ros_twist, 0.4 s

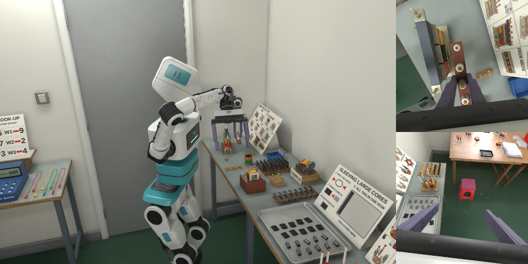R 429 -257 466, 27 -58 -77, -91 -42 0, 128. L 259 596 140, 0 0 -100, 95 32 0, 29. Base. Camera 728 -1478 1060, -33 86 -38, 94 33 -5

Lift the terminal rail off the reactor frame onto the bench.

right_twist: {linear: {x: 0.000, y: 0.000, z: 0.000}, angular: {x: 0.00, y: 0.00, z: 0.00}}
right_gripper: {position: 0.128}
left_twist: {linear: {x: 0.021, y: -0.011, z: -0.063}, angular: {x: 0.00, y: 0.00, z: 0.00}}
left_gripper: {position: 0.000}
cmd_vel: {linear: {x: 0.000, y: 0.000}, angular: {z: 0.000}}
